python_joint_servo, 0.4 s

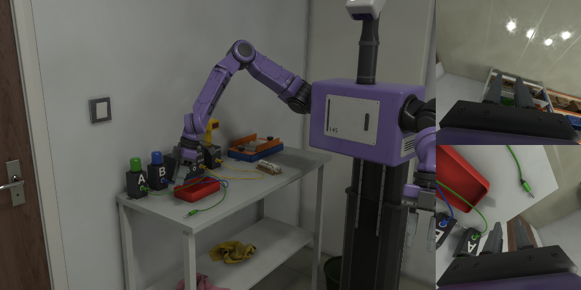R joints 139 33 6 98 -53 -38 62, 569 -387 962, 30 -13 -95, 38 92 0, 28. L joints 162 65 9 113 -67 -68 68, 503 413 1023, 31 9 -95, -29 96 0, 28. Torso joints 792. Camera 1349 728 1479, -63 -73 -28, -75 66 -1
right.servo_j([2.433, 0.581, 0.108, 1.719, -0.927, -0.663, 1.086])
right.gripper.move(0.028)
left.servo_j([2.823, 1.128, 0.150, 1.966, -1.174, -1.185, 1.181])
left.gripper.move(0.028)
torso.move(0.792)

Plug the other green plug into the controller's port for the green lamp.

right.servo_j([2.428, 0.661, 0.178, 1.809, -1.024, -0.620, 0.827])
left.servo_j([2.821, 1.127, 0.151, 1.966, -1.176, -1.184, 1.182])
